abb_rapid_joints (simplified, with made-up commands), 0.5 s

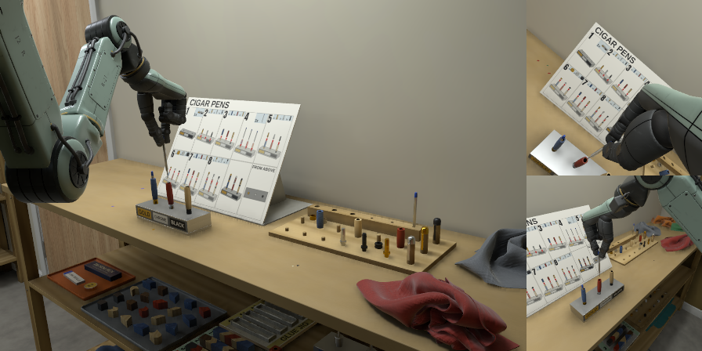R joints -57 15 117 -19 -96 23, 418 433 212, 4 2 -100, 89 45 5, 0, tips 19 43 149, 22 62 150, 8 53 77, -13 51 68. Torso joints 766. Camera 134 -702 414, 41 88 -26, 90 -43 -4
MoveAbsJ [-57.4,14.9,116.7,-19.3,-95.7,22.6], v10, fine, tool0;
g_MoveTo 0.0;
Set_thumb [19.3,42.7,149.0];
Set_index [22.4,62.1,150.2];
Set_middle [8.1,53.2,77.2];
Set_ring [-13.5,51.4,67.9];
Set_torso [766.4];

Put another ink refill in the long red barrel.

MoveAbsJ [-56.4,12.2,117.9,-17.3,-92.1,24.0], v30, fine, tool0;
Set_thumb [21.3,52.3,146.2];
Set_index [22.4,59.8,149.1];
Set_middle [8.1,53.2,77.1];
Set_ring [-13.5,51.5,67.8];
